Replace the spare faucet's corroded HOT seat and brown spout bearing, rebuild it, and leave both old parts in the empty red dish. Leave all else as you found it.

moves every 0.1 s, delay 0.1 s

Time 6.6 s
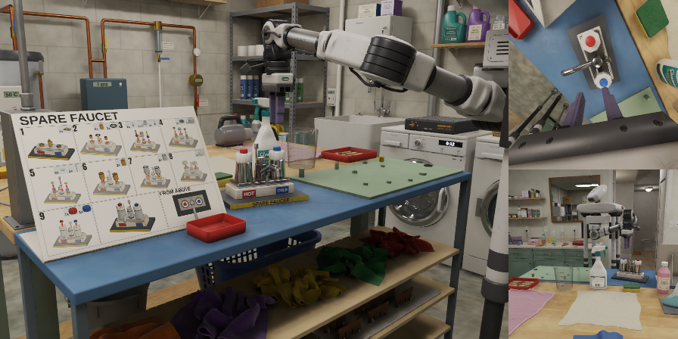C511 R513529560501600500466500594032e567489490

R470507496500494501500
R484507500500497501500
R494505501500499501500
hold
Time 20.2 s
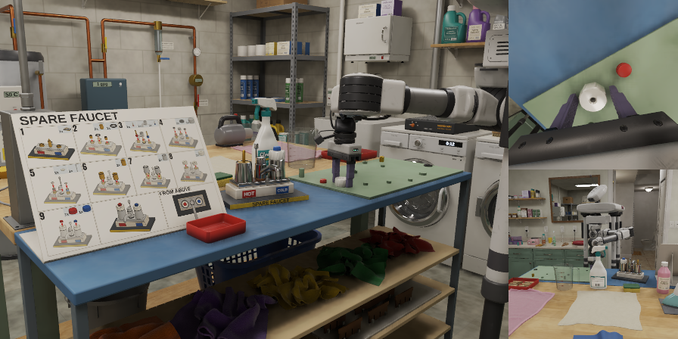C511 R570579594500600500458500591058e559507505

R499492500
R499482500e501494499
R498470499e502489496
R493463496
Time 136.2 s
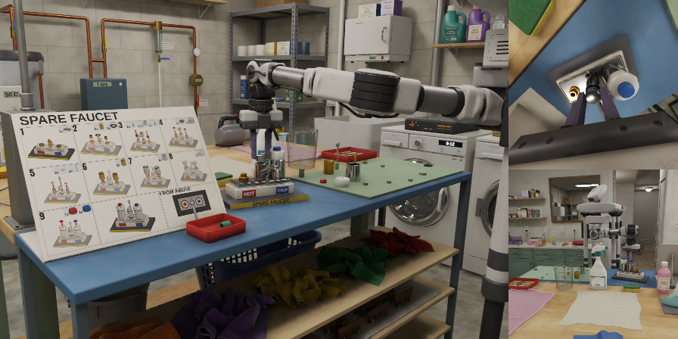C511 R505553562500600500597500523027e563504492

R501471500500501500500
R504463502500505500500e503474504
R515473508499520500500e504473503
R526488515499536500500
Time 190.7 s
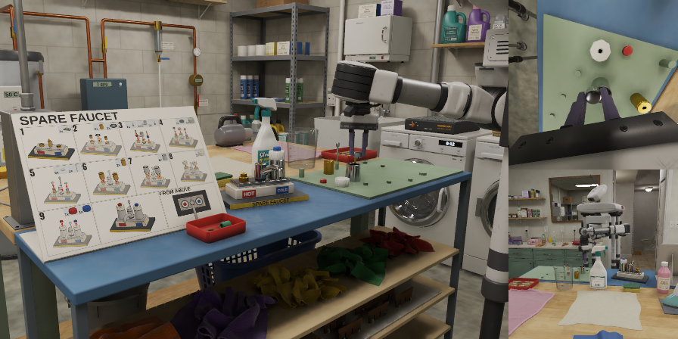C511 R581558605500600500405500530027e558499517

R463490478500448500500
R462489478499448500500
R462489479499448500500
R462490479500448501500
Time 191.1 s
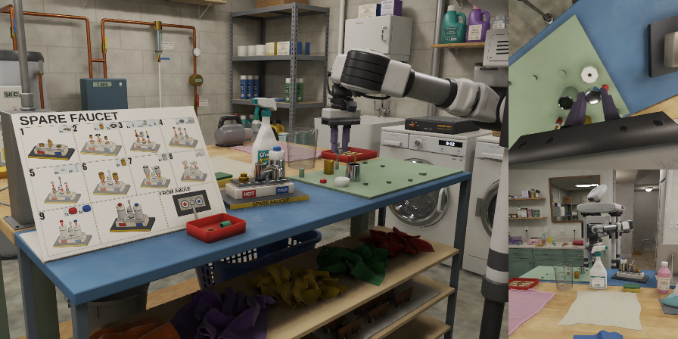C511 R565553596500600500412500453027e561493505

R463490478500448501500
R463489478500448501500
R462490479500448501500
R462490479500448500500e507490491
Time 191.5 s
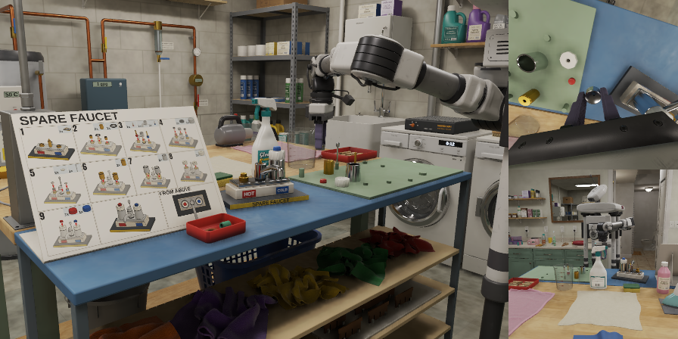C511 R548549586500600500472500404027e565487497

R462489478500448500500e503500492
R463489479499448501500e501505493
R462490479499448501500e501500497
R462491479500448500500
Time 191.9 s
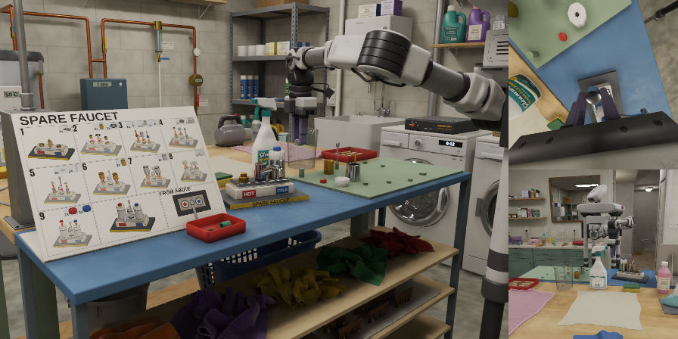C511 R531544577500600500548500412027e567486493

R462491478500447500500
R463493479500448501500
R464496480499449501500
R469503482499457501500
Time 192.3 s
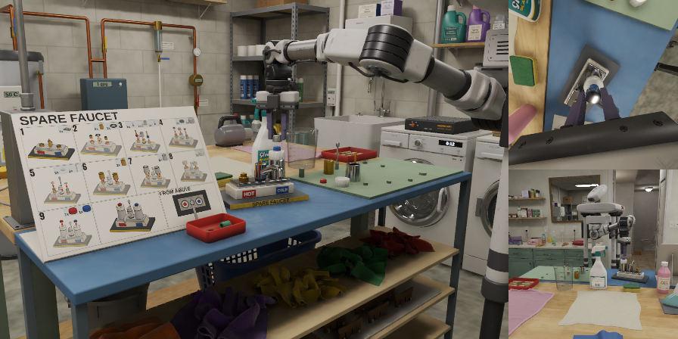C511 R515540567500600500596500473027e568483493

R480518489500473501500
R491528495500487500500
R497525499500495500500
R499516500
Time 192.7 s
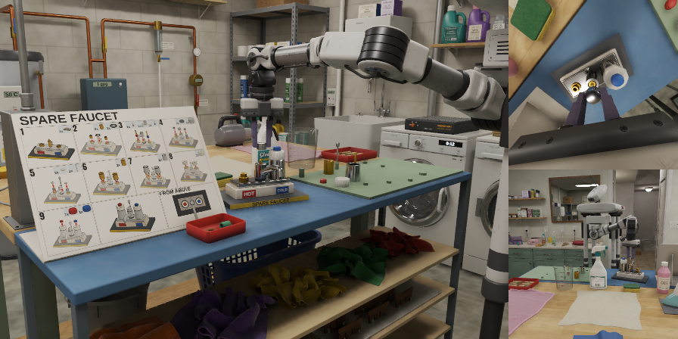C511 R505547562500600500598500518027e567485495

R500507500
hold
hold
R501502500
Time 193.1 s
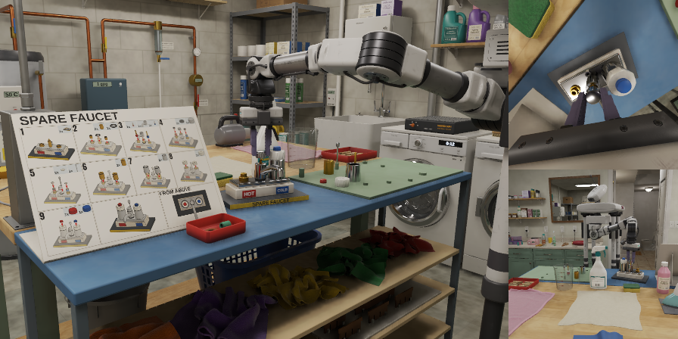C511 R505551562500600500598500519027e566486494

R501505501
R500507501
R500506500
R501506500
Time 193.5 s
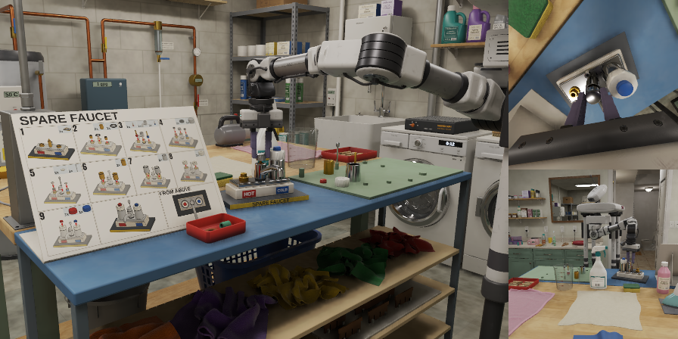C511 R505553562500600500598500519027e566487494

R500506500500503500500
R501503500500517500500
R501503500500534499500
R501503500500546499500
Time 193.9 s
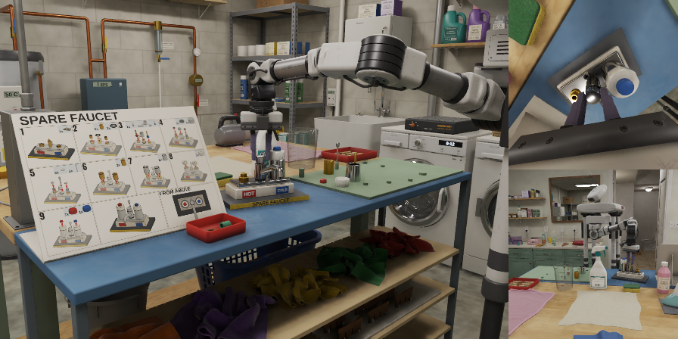C511 R505554562499600500600501502027e566488494

R501503500500552499500
R501502500500555499500
R501502500500556499500
R501502500500556499500
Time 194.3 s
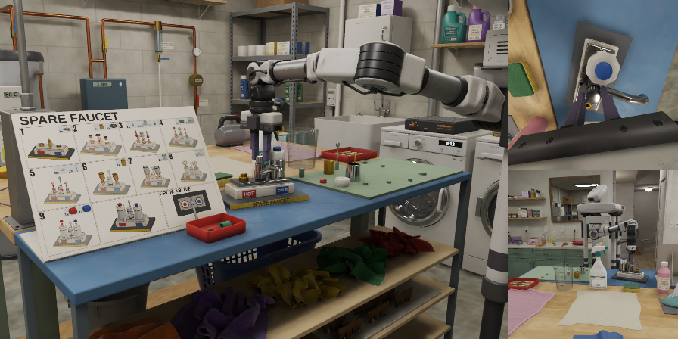C511 R505554562499600500573501431027e565491493

R501502500500555499500
R501502500500555499500
R501502500500555499500
R501502500499556499500
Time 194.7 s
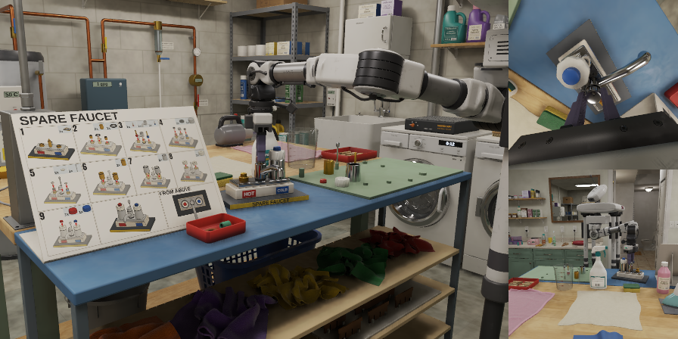C511 R505554562499600500499500400027e565495492

R501502500499556499500
R501502500500555499500
R501502500500555499500
R501502500500556500500
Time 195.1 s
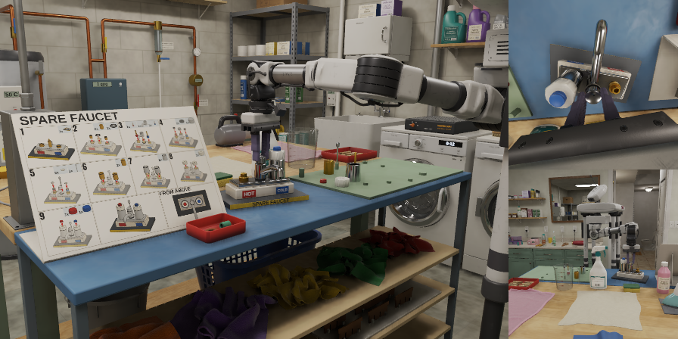C511 R505554562500600500426500433027e564498492

R501502500500556500500
R501502500500555499500
R501502500500555499500
R501501500500556500500
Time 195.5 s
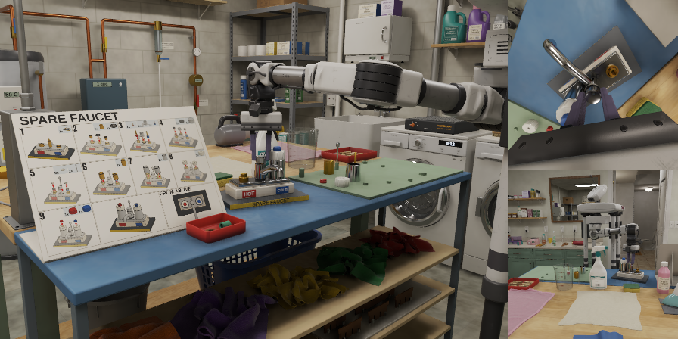C511 R505554562500600500400500509027e564500492

R501501500499556500500
R501501500499555499500
R500501500500555499500
R500501500500556499500
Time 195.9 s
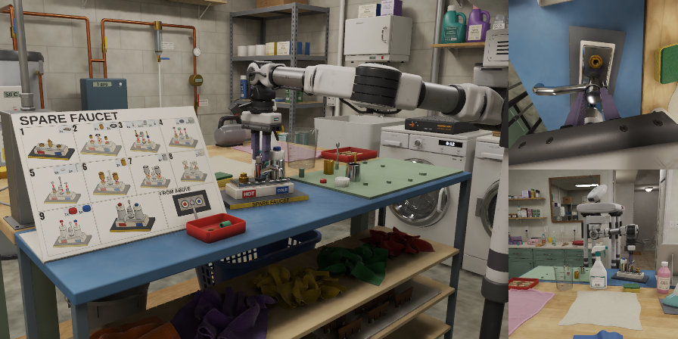C511 R505555562499600500439500579027e563502492

R500501500500556499500
R500501500500555500500
R500501500500552500500
R500501500500542500500
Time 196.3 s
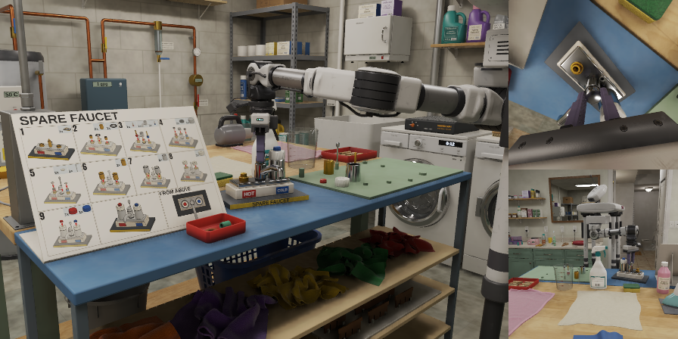C511 R505555562500600500517500598027e563503492

R500501500499529500500
R500501500499515500500
R500501500500505500500
hold
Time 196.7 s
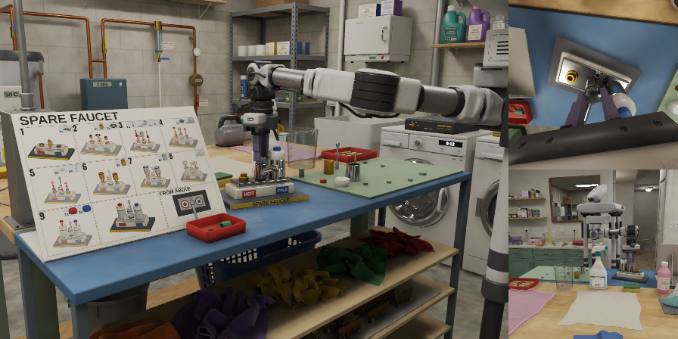C511 R505555562500600500552500586027e563504492

hold
R500501500500500500510
R500500500500500500505
hold
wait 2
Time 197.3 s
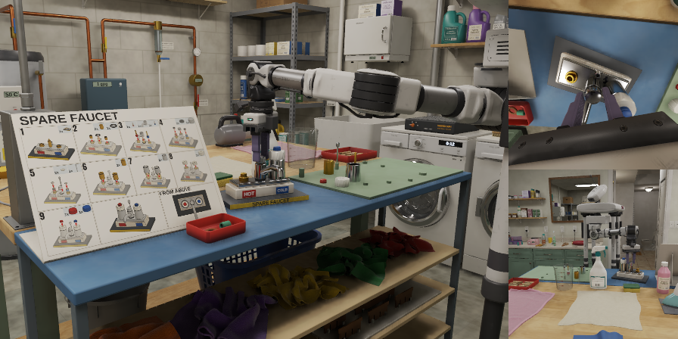C511 R505555562500600500552500585037e563504492

hold
R500499500500490500500
R500498500500474500500
R500496500500460500500
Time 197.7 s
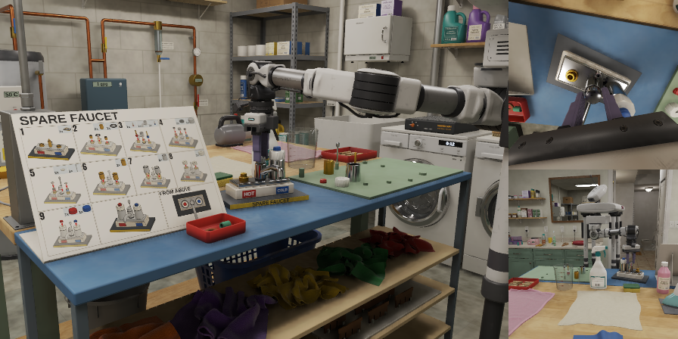C511 R505554562500600500542500591032e563504492

R500494500500450500500e500497501
R500491500500446500500
R500489500500445500500
R500489500500445500500
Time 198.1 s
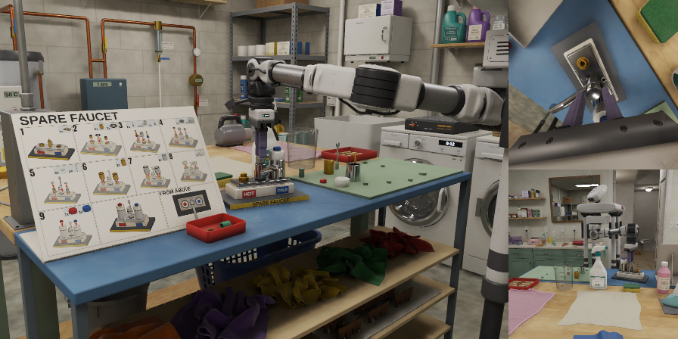C511 R505551562500600500469500595032e563502492

R500491500500445500500
R500493500500445500500
R500495500500445500500
R500498500500445500500
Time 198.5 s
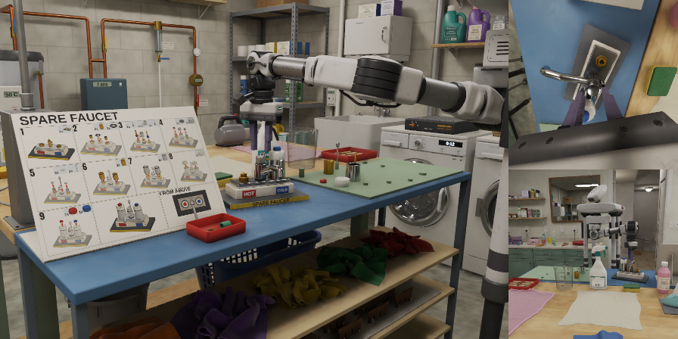C511 R505547562500600500409500541032e564498492

R500500500500444500500
R500500500500444500500
R500500500500445500500
R500500499499445500500
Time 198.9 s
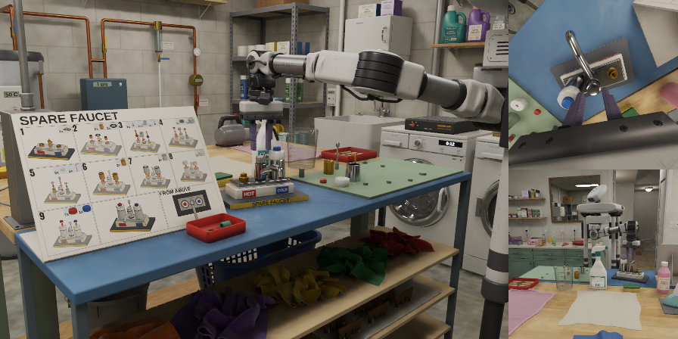C511 R505547562500600500408500460032e564495493

R500500500499445500500
R500501501500445501500
R500503500500445501500
R500505499500445500500e501498499
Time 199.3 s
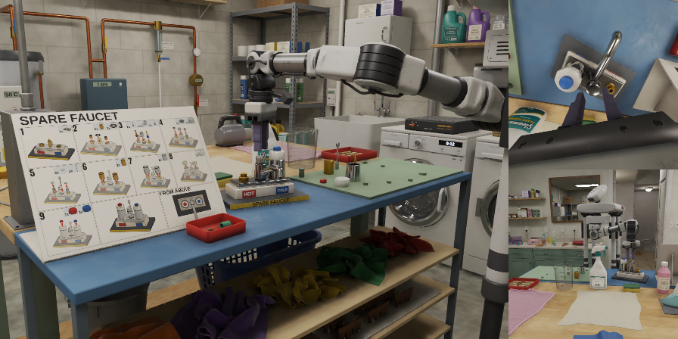C511 R505548562500600500468500405032e565492493

R500507500500445500500
R500510500500445500500
R500511500500445500500
R500511500500445500500
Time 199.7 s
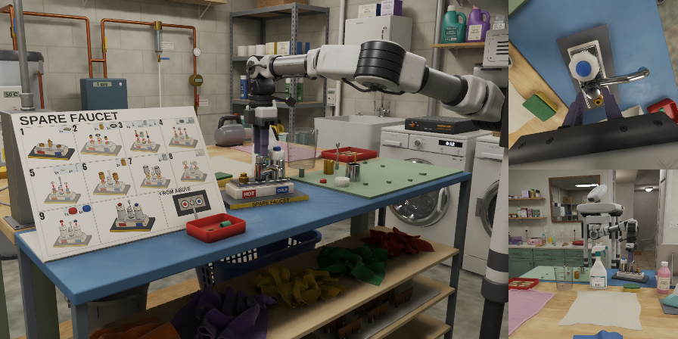C511 R505551562500600500548500412032e565490493

R500509500499445500500
R500506500499452500500
R500503501500464501500
R501502500500478501468
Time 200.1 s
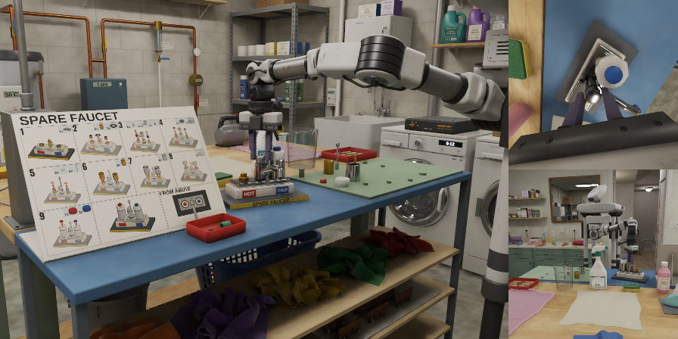C511 R505555562500600500595500469032e566488494

R500500500500490500500
hold
hold
hold
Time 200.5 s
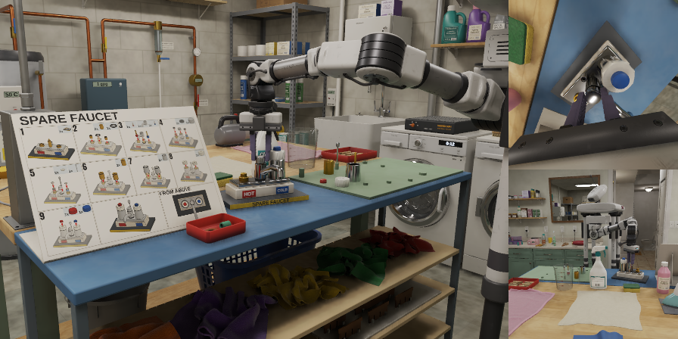C511 R505555562500600500599500483027e566487495

hold
R501500500500510500500
R501500500500526500500
R501500500500541500500
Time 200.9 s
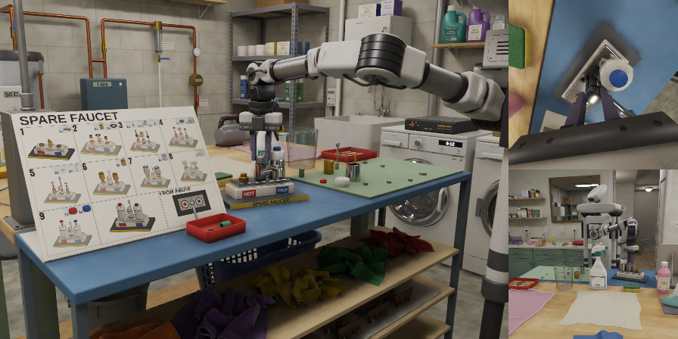C511 R505555562500600500596500472027e566487494

R501500500500550500500
R501500500500554499500
R501500500500556499500
R501500500500556499500
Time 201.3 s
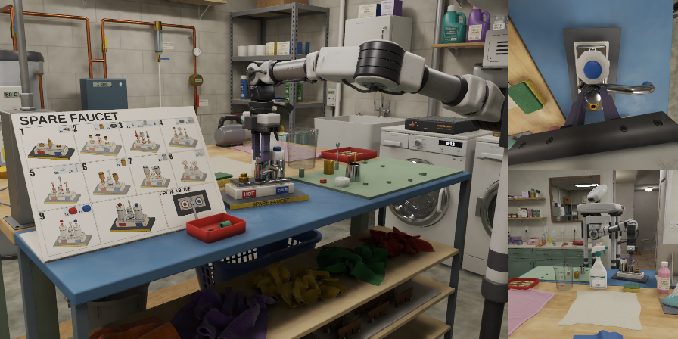C511 R505555562500600500552500414027e565491494

R501500500500556499500
R501500500500556499500
R501500500500555499500
R501500500500555499500
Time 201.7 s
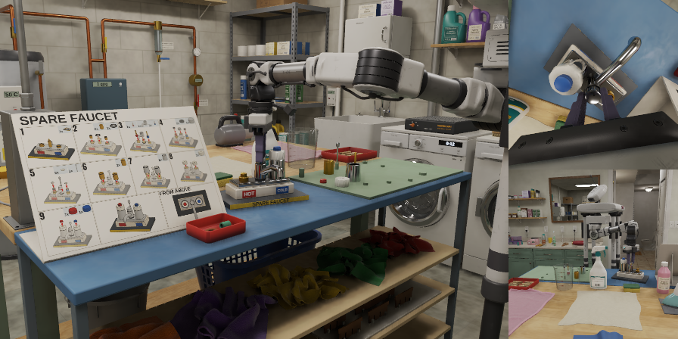C511 R505555562500600500471500404027e565494493

R501500500500556499500
R501500500500556499500
R501500500500556499500
R501500500500555499500
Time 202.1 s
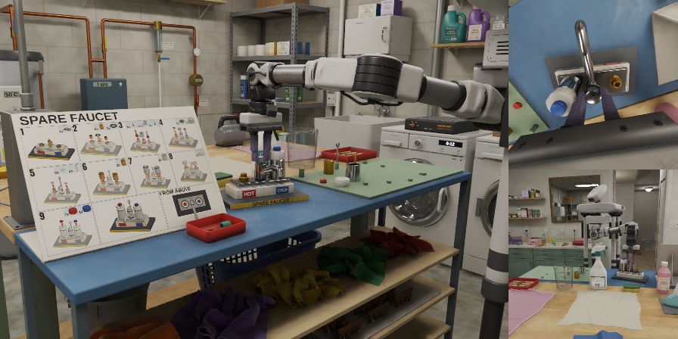C511 R505555562499600500410499457027e564497492

R501500500500555499500
R500500500500555499500
R500500500500555499500
R500500500500555499500
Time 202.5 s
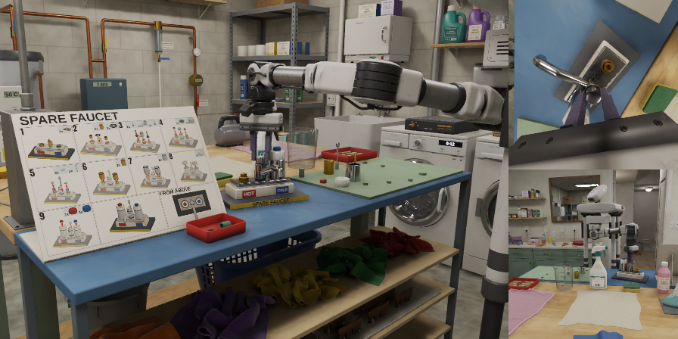C511 R505555562499600500408499538027e564499492

R500500500500555499500
R500500500500555499500
R500500500499556499500
R500500500499556500500
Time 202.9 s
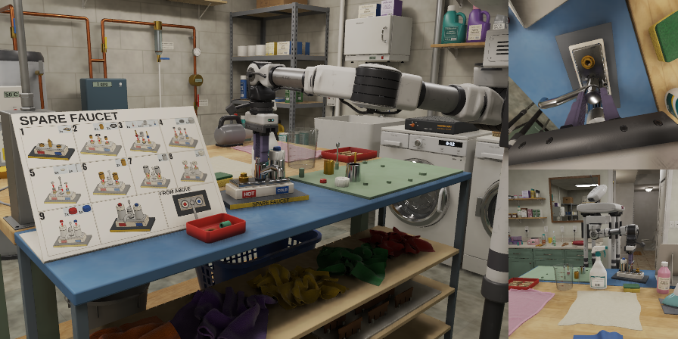C511 R505555562500600501466499594027e563502492

R500500500500555500500
R500500500500548500500
R500500500500536500500
R500500500500522500500
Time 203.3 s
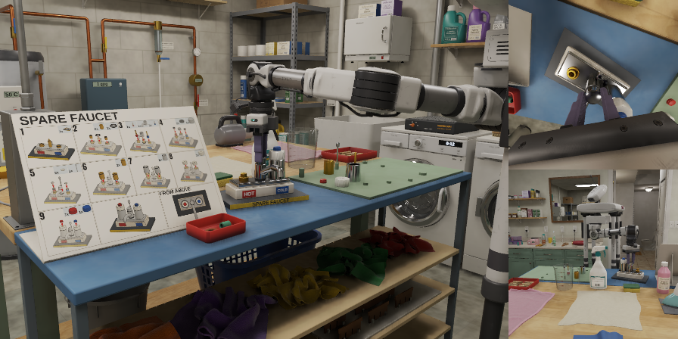C511 R505555562500600500540500592027e563503492

R500500500500510500500
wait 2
R500500500500500500510
R500500500500500500505
hold
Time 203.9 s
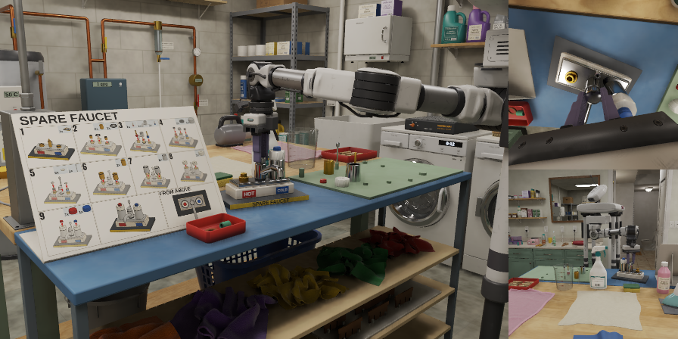C511 R505555562500600500552500585027e563504492

hold
hold
hold
R500499500500497500500
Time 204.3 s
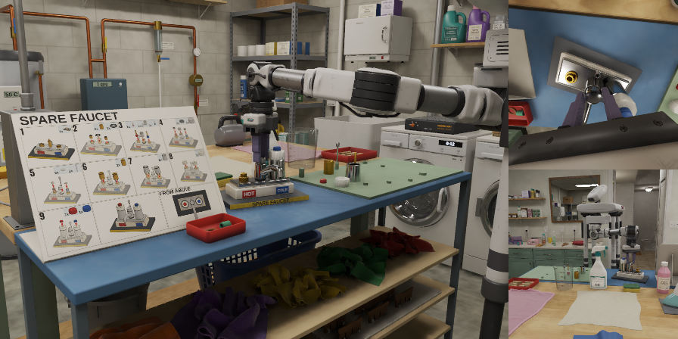C511 R505555562500600500552500585032e563504492

R500498500500482500500
R500497500500466500500
R500495500500454500500
R500493500499448500500
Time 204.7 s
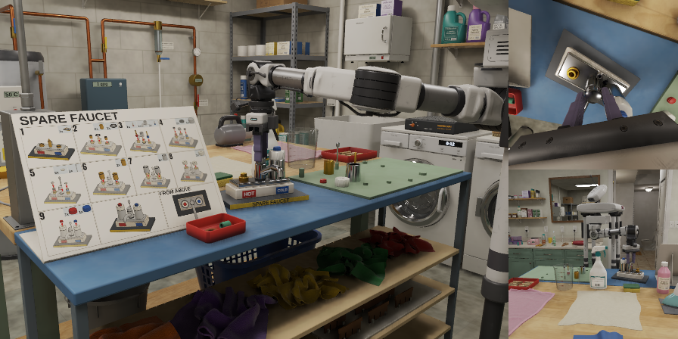C511 R505554562500600500528500596032e563503492

R500490500499446500500
R500489500500445500500
R500490500500445500500e501493501
R500491500500445501500e501494500
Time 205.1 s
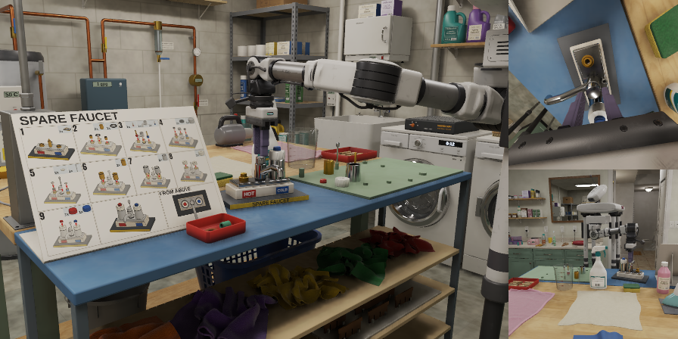C511 R505550562500600500450500587032e564499492

R500494500500445501500
R500497500500444500500
R500499500500444500500
R500499500500445500500
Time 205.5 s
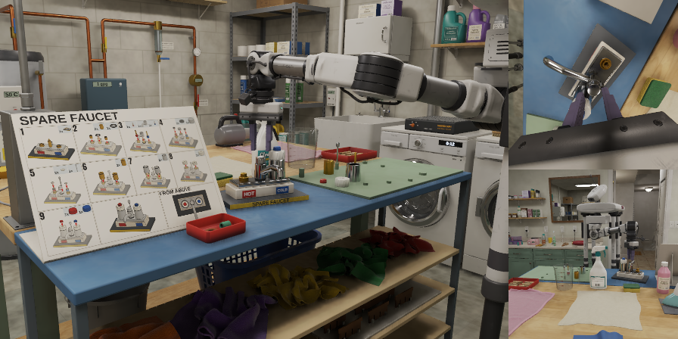C511 R505548562500600500402500521032e564496493

R500500500500445500500
R500500500500445501500
R500500500500445501500
R500500499500445500500
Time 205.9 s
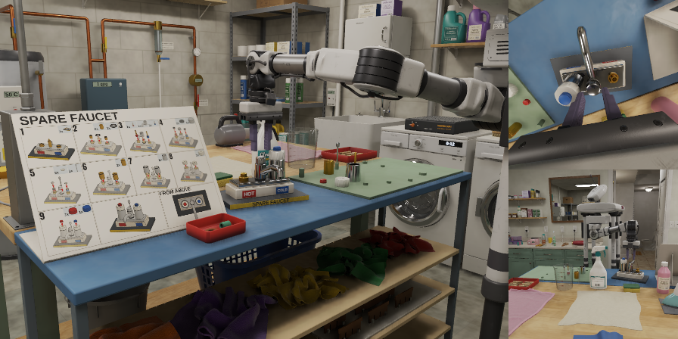C511 R505547562500600500418500442032e565493493

R500502500500445500500
R500504500500445500500
R500506500500445500500
R500509500500445500500
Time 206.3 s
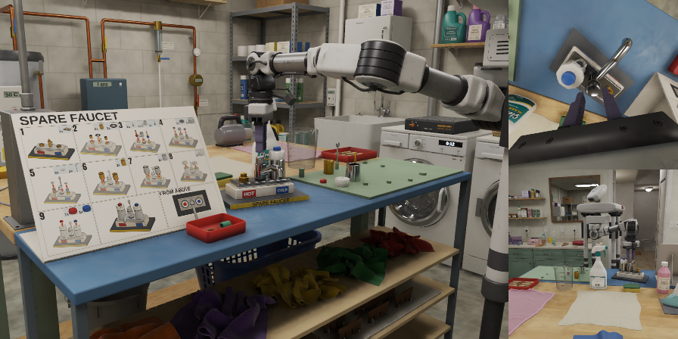C511 R505548562500600500488500401032e565490493

R500510500500445500500
R500511500499445500500
R501510500499445500500
R500508501500447501500
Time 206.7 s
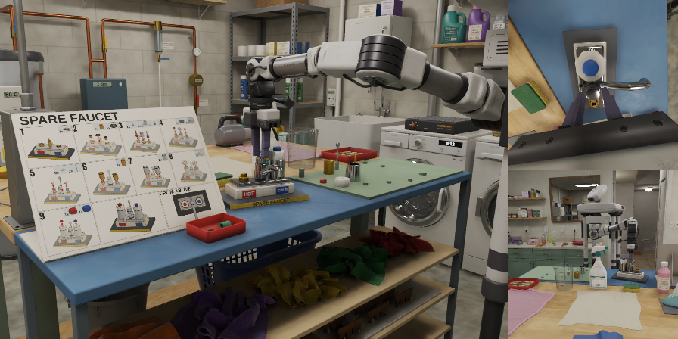C511 R505553562500600500565500424032e566488494

R500505500500457501500
R501502500500471500468
R500500500500485500500
R500500500
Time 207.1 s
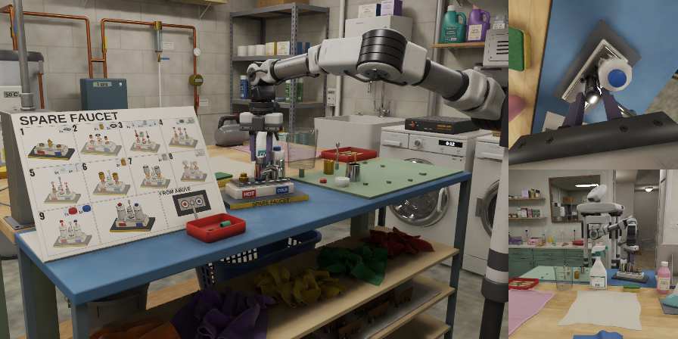C511 R505555562500600500598500478032e566485495

hold
hold
hold
R501500500500503499500
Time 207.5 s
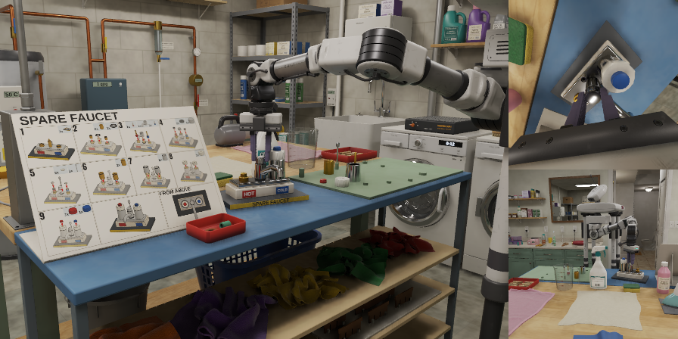C511 R505555562499600500598501482026e566485495

R501500500500517499500
R501500500500534500500
R501500500500546500500
R501500500500553499500
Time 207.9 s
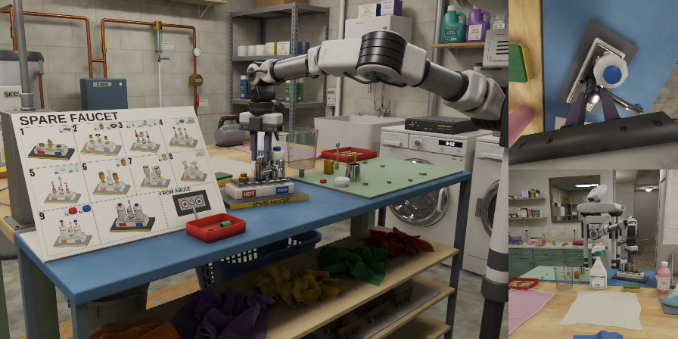C511 R505555562499600500587501450026e566486495

R501500500500556499500
R501500500500556499500
R501500500500555499500
R501500500500556499500
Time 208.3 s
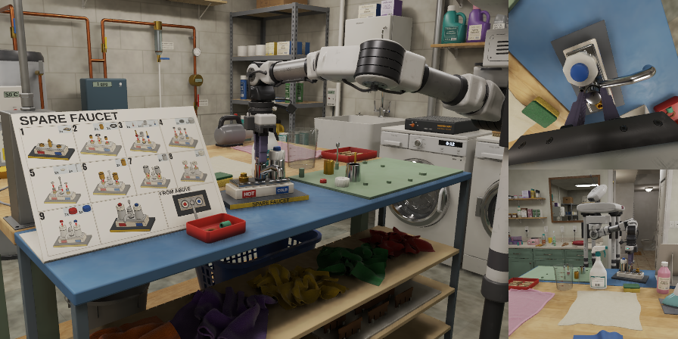C511 R505555562500600500523500403026e565490493

R501500500500556499500
R501500500500556500500
R501500500500556500500
R501500500500555499500
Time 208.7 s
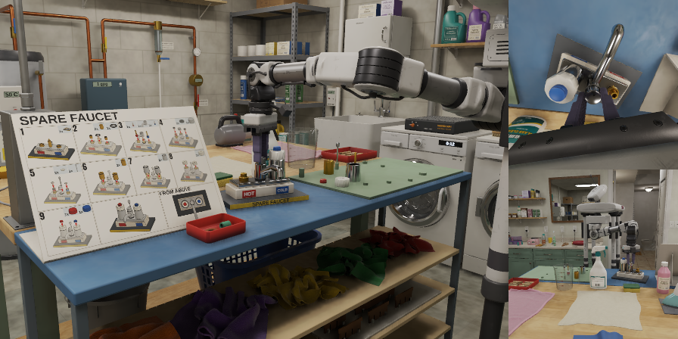C511 R505555562499600500443500418026e565494493

R501500500500555499500
R501500500500556499500
R501500500500556499500
R501500500500556499500
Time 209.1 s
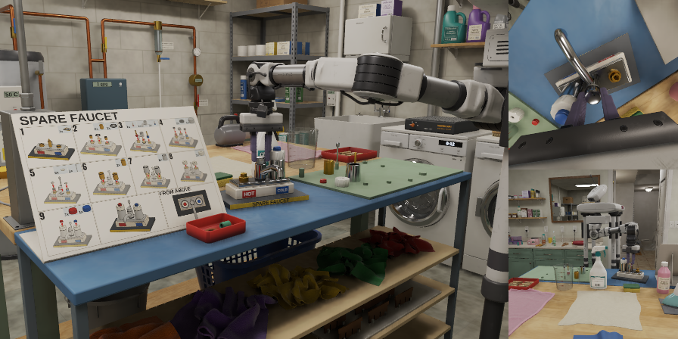C511 R505555562499600500401499487026e564497492

R500500500500555499500
R500500500500555499500
R500500500500555499500
R500500500500555499500
